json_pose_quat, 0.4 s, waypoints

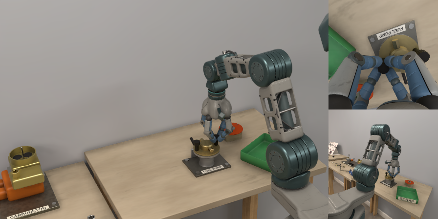R 589 -179 111, -1 0 -100, 100 6 -1, 16, tips 0 -16 156, 16 0 157, 0 19 157, -19 0 157. Base. Camera -461 1125 1142, 62 -62 -48, -72 -69 -4
{"arm": {"position": [0.589, -0.179, 0.111], "rotation": [0.003, -0.684, -0.729, 0.001], "gripper": 0.016, "thumb": [0.000, -0.016, 0.156], "index": [0.016, 0.000, 0.157], "middle": [0.000, 0.019, 0.157], "ring": [-0.019, 0.000, 0.157]}, "base": [0.000, 0.000, 0.000]}

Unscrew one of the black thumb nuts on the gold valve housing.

{"arm": {"position": [0.592, -0.180, 0.112], "rotation": [0.002, -0.300, -0.954, 0.000], "gripper": 0.001, "thumb": [0.000, 0.012, 0.136], "index": [-0.025, 0.000, 0.121], "middle": [0.000, -0.026, 0.121], "ring": [0.026, 0.000, 0.121]}}
